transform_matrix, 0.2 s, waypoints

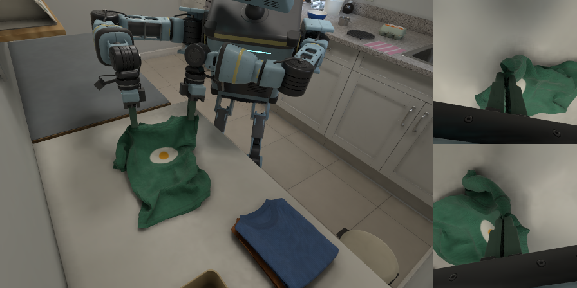R 533 -325 109, 18 7 -98, -85 -49 -19, 2. L 440 -159 107, 25 -5 -97, 85 50 19, 4. Base. Camera 1174 38 626, -76 -10 -65, -18 98 6
right matrix: 0.493 -0.852 0.177 0.533 -0.870 -0.488 0.074 -0.325 0.023 -0.190 -0.981 0.109; gripper: 0.002
left matrix: -0.472 0.846 0.246 0.440 0.865 0.498 -0.054 -0.159 -0.168 0.188 -0.968 0.107; gripper: 0.004
base: 0.000 0.000 0.000

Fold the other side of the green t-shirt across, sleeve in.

right matrix: 0.494 -0.859 0.130 0.515 -0.869 -0.493 0.045 -0.336 0.025 -0.135 -0.990 0.087; gripper: 0.000
left matrix: -0.480 0.854 0.200 0.421 0.860 0.503 -0.082 -0.170 -0.171 0.133 -0.976 0.085; gripper: 0.000
